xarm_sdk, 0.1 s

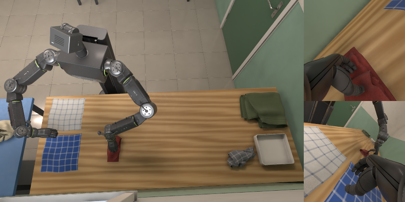R 485 -203 874, -5 13 -99, -34 93 14, 35, tips 12 16 105, 18 63 105, 3 63 105, -11 64 102, -23 65 92. L 471 218 810, -22 -6 -97, -94 -24 23, 41, tips 12 -12 105, 18 -66 105, 3 -66 105, -11 -66 103, -23 -68 92. Base. Camera 646 539 2217, -37 -8 -92, -20 98 0
right.set_servo_cartesian([484.8, -203.0, 873.8, 172.0, 0.0, -159.9])
right.set_gripper_position(366)
right.move_thumb(12.3, 15.7, 104.5)
right.move_index(17.6, 62.8, 104.8)
right.move_middle(3.2, 63.2, 105.3)
right.move_ring(-10.5, 63.6, 102.1)
right.move_little(-23.3, 65.2, 92.0)
left.set_servo_cartesian([471.4, 217.6, 810.2, 166.9, 0.0, -75.6])
left.set_gripper_position(436)
left.move_thumb(12.3, -11.8, 104.5)
left.move_index(17.9, -65.6, 105.5)
left.move_middle(3.4, -65.9, 105.3)
left.move_ring(-10.6, -66.1, 102.5)
left.move_little(-23.2, -67.8, 91.9)
base.move(0.0, 0.0, 0.0)

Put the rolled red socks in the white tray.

right.set_servo_cartesian([484.8, -202.9, 873.7, 172.0, 0.0, -159.9])
right.move_thumb(12.4, 15.6, 104.5)
right.move_index(17.6, 63.0, 104.8)
right.move_middle(3.3, 63.2, 105.3)
right.move_little(-23.3, 65.4, 92.0)
left.set_servo_cartesian([470.3, 217.1, 821.3, 173.4, -0.1, -75.6])
left.set_gripper_position(530)
left.move_thumb(12.3, -3.8, 104.5)
left.move_index(17.9, -71.6, 105.5)
left.move_middle(3.4, -71.9, 105.3)
left.move_ring(-10.6, -72.1, 102.5)
left.move_little(-22.2, -71.8, 91.9)
